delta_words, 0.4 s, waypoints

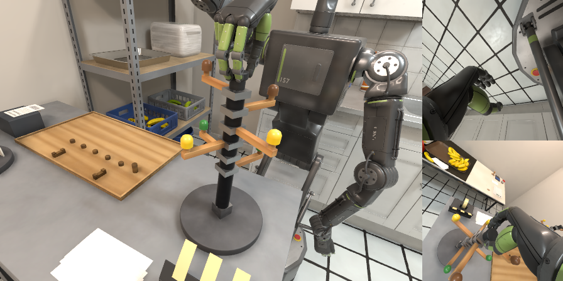R 60 88 393, -2 100 -1, -68 -2 -74, 31, tips 15 21 124, 24 64 125, 6 70 126, -9 40 60, -21 40 54. L 573 866 620, 57 49 65, -2 -79 61, 50, tips 15 -14 125, 21 -79 126, 4 -80 125, -12 -80 122, -28 -82 109. Base. Camera 1327, 4 51 86, 100 -7 0

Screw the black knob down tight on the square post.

R left 2 away 2 ccw 42 open 15t500496500i500514500m499508499r500500502l500499504 L left 1 up 1 away 1 cw 1 close 1t500501500i500500500m500501500r500500500l500500500 B500500500
